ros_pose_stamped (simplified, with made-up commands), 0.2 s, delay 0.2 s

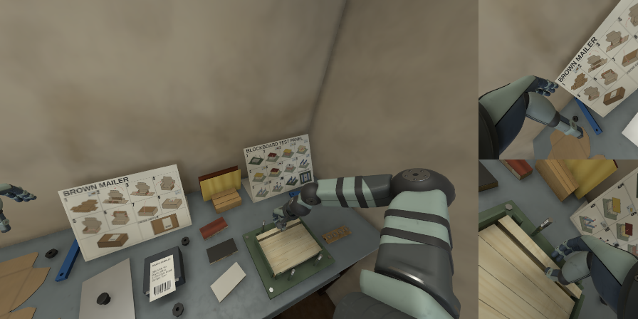R 419 -338 71, -26 0 -97, 97 1 -26, 22, tips 13 23 104, 20 57 105, 5 58 105, -8 33 55. L 584 405 357, 0 0 -100, -100 0 0, 81, tips 13 10 103, 18 -89 104, 3 -89 105, -11 -90 102. Base. Head -22 37. Camera 138 -32 717, 74 -30 -61, -38 -93 0
right_pose: {position: {x: 0.4185, y: -0.3380, z: 0.0711}, orientation: {x: -0.699, y: -0.703, z: 0.093, w: 0.091}}
right_gripper: {position: 0.0221}
right_thumb: {thumb_x: 0.0129, thumb_y: 0.0229, thumb_z: 0.1036}
right_index: {index_x: 0.0197, index_y: 0.0573, index_z: 0.1047}
right_middle: {middle_x: 0.0053, middle_y: 0.0578, middle_z: 0.1047}
right_ring: {ring_x: -0.0083, ring_y: 0.0333, ring_z: 0.0549}
left_pose: {position: {x: 0.5837, y: 0.4050, z: 0.3571}, orientation: {x: 0.707, y: -0.707, z: -0.001, w: 0.001}}
left_gripper: {position: 0.0806}
left_thumb: {thumb_x: 0.0126, thumb_y: 0.0103, thumb_z: 0.1033}
left_index: {index_x: 0.0178, index_y: -0.0890, index_z: 0.1043}
left_middle: {middle_x: 0.0034, middle_y: -0.0895, middle_z: 0.1053}
left_ring: {ring_x: -0.0106, ring_y: -0.0901, ring_z: 0.1021}
base: {forward: 0.0000, left: 0.0000, turn_left: 0.000}
head: {pan: -0.387, tilt: 0.647}

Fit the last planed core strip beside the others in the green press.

right_pose: {position: {x: 0.4192, y: -0.3386, z: 0.0599}, orientation: {x: -0.698, y: -0.703, z: 0.096, w: 0.097}}
right_gripper: {position: 0.0256}
right_thumb: {thumb_x: 0.0130, thumb_y: 0.0203, thumb_z: 0.1044}
right_index: {index_x: 0.0196, index_y: 0.0589, index_z: 0.1050}
right_middle: {middle_x: 0.0054, middle_y: 0.0584, middle_z: 0.1057}
right_ring: {ring_x: -0.0083, ring_y: 0.0331, ring_z: 0.0552}
left_pose: {position: {x: 0.5811, y: 0.4041, z: 0.3588}, orientation: {x: 0.707, y: -0.707, z: -0.001, w: 0.000}}
base: {forward: -0.0001, left: 0.0000, turn_left: 0.000}
